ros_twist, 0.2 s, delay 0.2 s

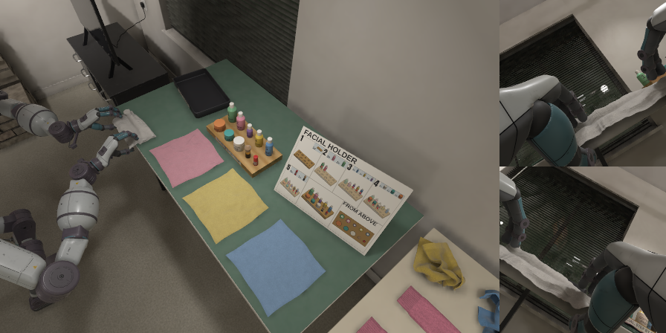R 784 -89 2, 84 14 -53, 52 10 85, 48, tips 21 23 153, 30 92 155, 6 92 154. L 788 100 2, 83 -14 -53, -52 9 -85, 49, tips 21 -23 153, 30 -92 155, 6 -92 154. Base. Camera 664 -1179 1054, 36 48 -80, 79 -61 -1

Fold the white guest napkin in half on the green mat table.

right_twist: {linear: {x: 0.000, y: 0.000, z: 0.000}, angular: {x: 0.00, y: 0.00, z: 0.00}}
right_gripper: {position: 0.048}
right_thumb: {thumb_x: 0.000, thumb_y: 0.000, thumb_z: 0.000}
right_index: {index_x: 0.000, index_y: 0.000, index_z: 0.000}
right_middle: {middle_x: 0.000, middle_y: 0.000, middle_z: 0.000}
left_twist: {linear: {x: 0.000, y: 0.000, z: 0.000}, angular: {x: 0.00, y: 0.00, z: 0.00}}
left_gripper: {position: 0.049}
left_thumb: {thumb_x: 0.000, thumb_y: 0.000, thumb_z: 0.000}
left_index: {index_x: 0.000, index_y: 0.000, index_z: 0.000}
left_middle: {middle_x: 0.000, middle_y: 0.000, middle_z: 0.000}
cmd_vel: {linear: {x: 0.000, y: 0.000}, angular: {z: 0.00}}
